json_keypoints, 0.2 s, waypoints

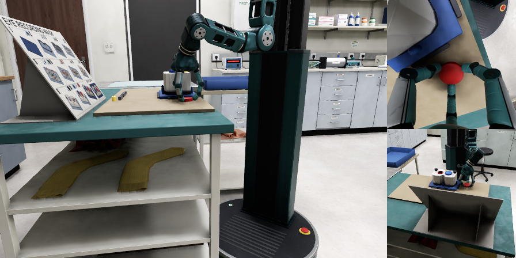R 311 -183 888, 0 0 -100, 26 96 0, 48, tips 0 -33 152, 27 16 152, -28 16 152. Base. Camera 1046 402 1014, -77 -58 -26, -60 80 -1
{"arm": {"points": [310.9, -183.4, 1007.6, 301.8, -215.8, 887.5, 319.6, -150.5, 887.6], "thumb": [0.0, -32.6, 152.3], "index": [27.5, 15.9, 152.0], "middle": [-27.8, 16.0, 151.7]}, "base": [0.0, 0.0, 0.000]}

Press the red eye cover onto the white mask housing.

{"arm": {"points": [310.9, -183.4, 1012.9, 303.8, -208.8, 892.9, 317.7, -157.5, 893.0], "thumb": [0.0, -24.2, 149.8], "index": [17.0, 9.9, 148.2], "middle": [-16.8, 9.6, 147.5]}, "base": [0.1, 0.0, 0.000]}
